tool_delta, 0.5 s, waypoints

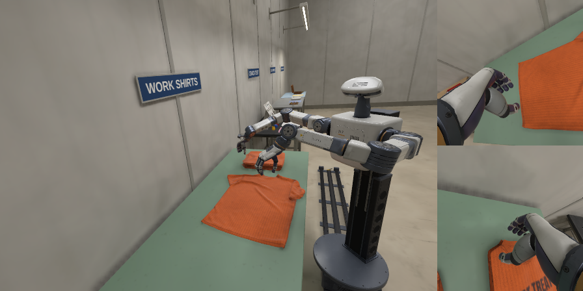R 131 647 1610, -4 100 -7, -54 4 84, 60, tips 15 9 125, 21 84 126, 4 84 125, -12 86 122, -27 83 111. L 189 463 875, 0 100 0, 99 0 -15, 40, tips 15 -19 124, 21 -74 125, 4 -74 125, -13 -75 122, -27 -77 109. Base. Camera 795, -4 33 94, 99 11 0

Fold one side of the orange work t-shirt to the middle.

R528488531508494490501t500500500i500501500m500501500r500500500l499503498 L500500500500500500499t500500500i499499500m500500500l500500500 B500500500
